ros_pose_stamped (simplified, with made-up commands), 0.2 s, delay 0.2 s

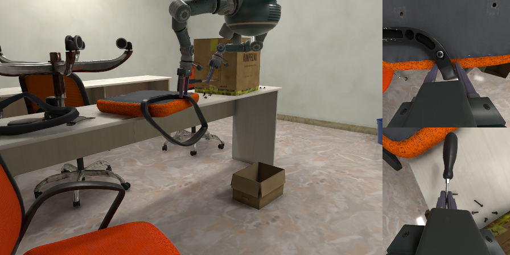R 380 -53 866, 17 38 -91, 91 -41 0, 5. L 178 328 842, 11 6 -99, 40 -92 -1, 44. Camera -1031 1351 1075, 72 -64 -25, -67 -74 -1
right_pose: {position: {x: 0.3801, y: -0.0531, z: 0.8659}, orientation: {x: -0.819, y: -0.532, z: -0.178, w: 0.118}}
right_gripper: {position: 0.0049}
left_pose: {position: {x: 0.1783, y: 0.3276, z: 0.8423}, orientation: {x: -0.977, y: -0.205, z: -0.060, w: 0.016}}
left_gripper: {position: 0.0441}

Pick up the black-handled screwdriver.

right_pose: {position: {x: 0.3831, y: -0.0523, z: 0.8672}, orientation: {x: -0.819, y: -0.532, z: -0.181, w: 0.118}}
right_gripper: {position: 0.0003}
left_pose: {position: {x: 0.1884, y: 0.3282, z: 0.8453}, orientation: {x: -0.976, y: -0.204, z: -0.079, w: 0.019}}
left_gripper: {position: 0.0276}
